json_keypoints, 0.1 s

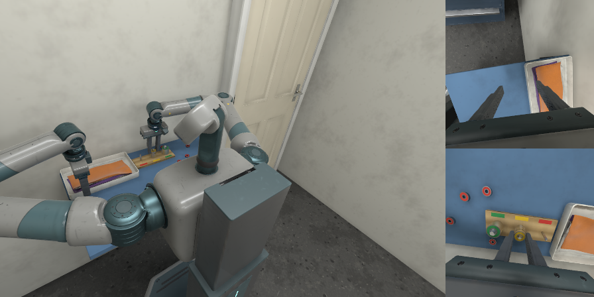R 609 -77 861, 17 0 -99, 0 100 0, 31. L 461 285 912, 17 0 -98, 98 1 17, 90. Base. Camera -339 334 1620, 59 -57 -57, -62 -77 14
{"right": {"points": [589.0, -77.1, 978.9, 609.2, -102.6, 860.6, 609.0, -51.6, 860.5]}, "left": {"points": [440.0, 284.9, 1029.8, 515.0, 285.1, 921.1, 406.5, 284.5, 902.1]}, "base": [0.0, 0.0, 0.000]}

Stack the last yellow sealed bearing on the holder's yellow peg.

{"right": {"points": [589.7, -77.2, 976.3, 610.6, -99.8, 858.1, 610.4, -54.6, 858.1]}, "left": {"points": [440.4, 285.0, 1029.6, 515.3, 285.3, 920.8, 406.8, 284.7, 901.9]}, "base": [0.0, 0.2, 0.000]}
